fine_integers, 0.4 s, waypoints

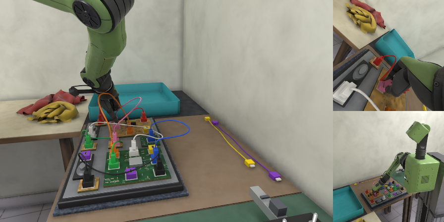R 318 -356 73, 12 -21 -97, 94 33 4, 4, tips 8 33 124, 16 60 125, 6 45 63, -10 44 55. Base. Camera -404 -667 359, 94 15 -32, 15 -99 -1
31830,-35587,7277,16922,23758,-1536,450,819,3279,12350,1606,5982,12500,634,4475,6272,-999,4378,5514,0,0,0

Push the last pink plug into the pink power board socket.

31713,-35779,7037,16934,23759,-1597,0,1819,6598,10935,2205,2810,10916,630,4474,6283,-997,4381,5509,-7,0,-1
